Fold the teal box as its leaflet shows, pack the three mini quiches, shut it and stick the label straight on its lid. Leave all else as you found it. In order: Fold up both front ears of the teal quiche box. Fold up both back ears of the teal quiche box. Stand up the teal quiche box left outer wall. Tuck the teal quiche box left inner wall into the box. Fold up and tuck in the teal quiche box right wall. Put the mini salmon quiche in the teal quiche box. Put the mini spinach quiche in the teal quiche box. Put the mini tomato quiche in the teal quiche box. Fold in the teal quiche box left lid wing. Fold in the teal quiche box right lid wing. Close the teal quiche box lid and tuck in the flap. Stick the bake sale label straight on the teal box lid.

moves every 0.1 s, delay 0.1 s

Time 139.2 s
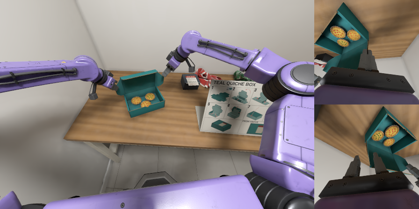C551 R510596386459587529453508412040e586550306 L440606363512587547409491541002e394531267

hold
hold
hold
R499499500
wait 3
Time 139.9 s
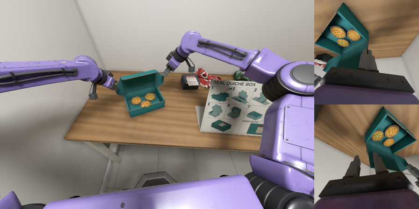C551 R510596386460587529453507412040e586550306 L440606363512587547409491541002e394531267

hold
R496509500501500500500 L500499500501500499500
R492518502502500500500
R489525504e495511507 L500500500502499499500
R488525506501500500496 L500500500502498499500
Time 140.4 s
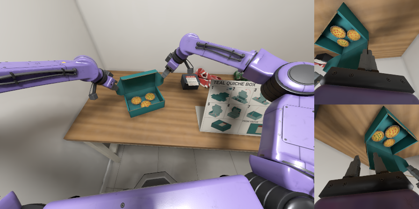C551 R508599386460586530453508412040e586550306 L439606363512587547409490541002e394531267

R490520506
R493515505
L501499500501500500500
R499504501501500500464
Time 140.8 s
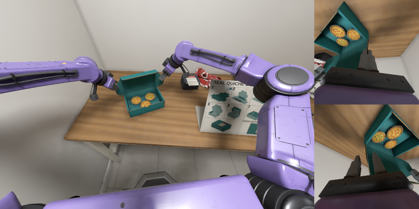C551 R505606388460586530453509412036e583554309 L439606363512587549408490539002e395530267

L500499500
hold
R500499500500500500500
hold
hold
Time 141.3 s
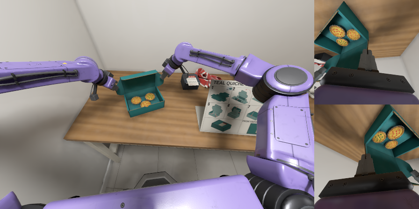C551 R505606388460586531453509412002e583554309 L440606363511587549409490539002e395530267

R500499499500501500500 L501499500501499499500
R502499498499508501500 L506499500500492498500
R503499496497516501500 L512498501500485497500e522487506
R506499494496523502500 L519498503499479496500e533483510
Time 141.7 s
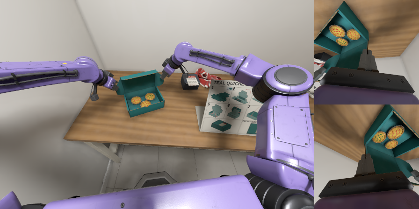C551 R505606388460586531451509413002e583554309 L440606363511587549408490538002e396530267

R508499493496526501500 L523498505499477496500e540483512
R509499493496527501500 L526498507499476495500e544485513
R509498494496528501500 L527498507499476495500e546487514
R509498494497528501500 L527498508499476496500e548490513
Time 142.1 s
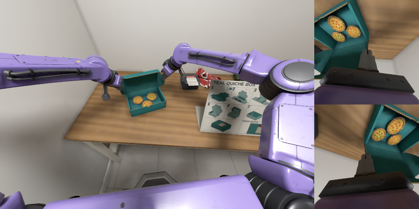C551 R507606387467587537431505428002e583548306 L446606364503587549401494515002e407524270

R509498494498528502500 L528499507500477497500e550492512
R509499494499528502500 L528499507501477497500e550495511
R508499495499528502500 L528499507501476497500e549498511
R505499495499528502500 L526499508501475497500
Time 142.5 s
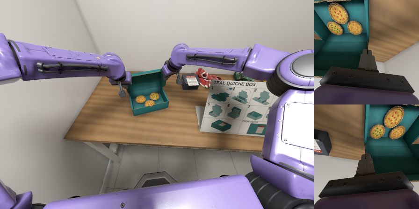C551 R510606385478588543412502452002e581541304 L454606367493588548401498490002e422521274

R503499496499526502500 L523499507501476497500
R501499498500519501500 L516500505501483498500
hold
R500499499 L504499501
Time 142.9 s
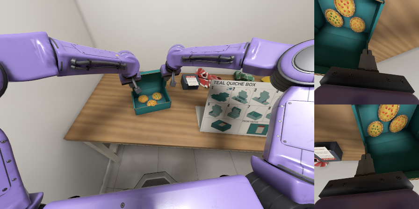C551 R511606384489588547402499478002e575535301 L461606369483588545406500465002e435522277

hold
hold
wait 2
Le486506507
L501499499e471512513
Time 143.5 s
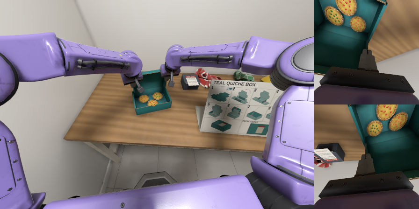C551 R511605384491587548402499482002e574535301 L462606370482588545408501462002e437522277

Re502503502 Le456521519
Le446529524
L499499501e448535524
Le442545528
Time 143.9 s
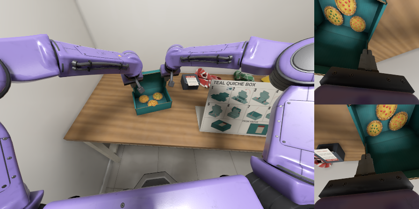C551 R511605384491588547402499482002e575535301 L462606369482588545408501462002e431525280

Le441553529
Le460543521
hold
hold
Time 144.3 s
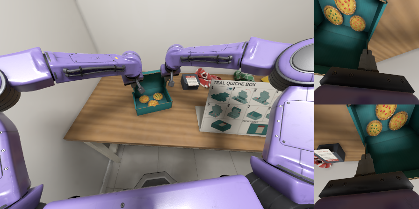C551 R511606384491588547402500482002e575536301 L463606369482587545408501462002e415537287

L501498499
hold
hold
hold
